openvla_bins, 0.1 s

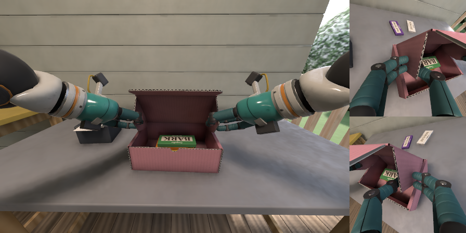R 113 20 322, -46 28 84, 89 12 44, 20, tips 0 -19 145, 12 17 146, -12 18 146. L -112 15 338, 44 26 86, 90 -11 -43, 0, tips 0 9 145, 12 -6 145, -12 -7 146. Base. Head 0 22. Camera 266, 0 -93 -37

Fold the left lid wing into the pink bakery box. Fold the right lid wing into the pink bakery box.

135 127 117 128 128 128 48 128 128 128 128 128 128 128 126 128 128 128 128 128 128 128 0 128 128 128 128 128 128 128 128 128 128 128 128 128 128
